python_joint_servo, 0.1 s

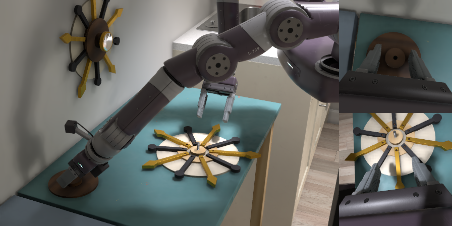R joints 3 19 81 85 116 43 -9, 326 -67 897, 25 60 -76, 92 -38 0, 69. L joints 6 89 15 32 -105 -24 -101, 707 172 847, 59 -33 -74, -49 -87 0, 60. Torso joints 831. Base. Camera 482 1223 1550, -2 -89 -45, -100 2 1
right.servo_j([0.058, 0.336, 1.422, 1.490, 2.024, 0.750, -0.159])
right.gripper.move(0.069)
left.servo_j([0.110, 1.551, 0.264, 0.565, -1.840, -0.425, -1.763])
left.gripper.move(0.060)
torso.move(0.831)
base.move(0.000, 0.000, 0.000)

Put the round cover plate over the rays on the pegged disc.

right.servo_j([0.182, 0.304, 1.395, 1.560, 1.876, 0.735, -0.180])
left.servo_j([0.110, 1.571, 0.253, 0.549, -1.841, -0.423, -1.760])
